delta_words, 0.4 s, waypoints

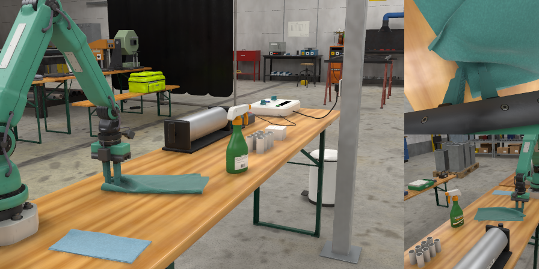R -278 419 1233, 0 100 0, 93 0 -37, 22. Camera 435, 0 22 98, 100 1 0

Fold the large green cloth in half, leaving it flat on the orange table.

R down 3 close 10
